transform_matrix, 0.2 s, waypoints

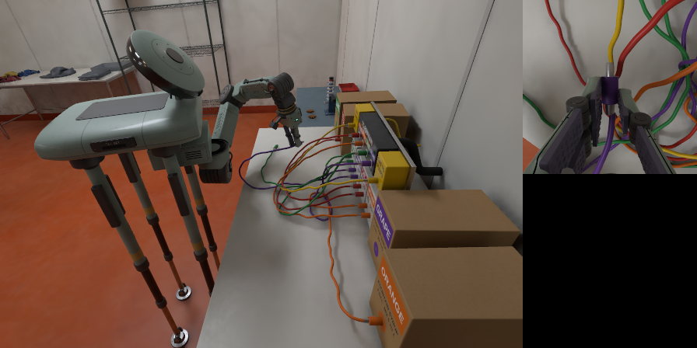R 559 13 177, 25 11 -96, 38 -92 -1, 17. Base. Camera 302 -917 682, 9 82 -56, 98 -16 -8
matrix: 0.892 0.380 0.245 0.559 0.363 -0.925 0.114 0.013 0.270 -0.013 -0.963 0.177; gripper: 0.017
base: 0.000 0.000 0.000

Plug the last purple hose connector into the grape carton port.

matrix: 0.923 0.291 0.251 0.561 0.281 -0.957 0.077 -0.044 0.263 0.000 -0.965 0.184; gripper: 0.000
